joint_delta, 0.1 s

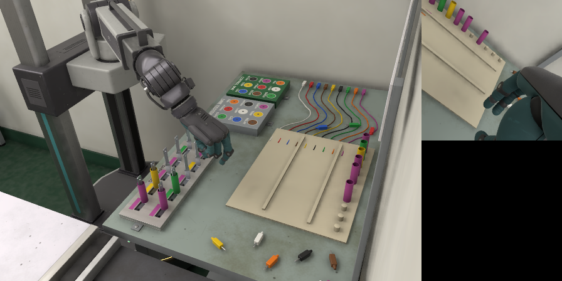R joints 39 91 86 25 -63 -44, 601 -339 927, 0 1 -100, 100 0 0, 32, tips 15 24 121, 24 71 123, 6 71 123, -9 32 78, -18 32 70. Torso joints 619. Base. Camera 982 -1014 1517, -41 71 -57, 89 45 -7

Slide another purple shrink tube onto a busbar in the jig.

R460499528483522540499t500500500i500499500m500500500r500499500l500500501 B500500500
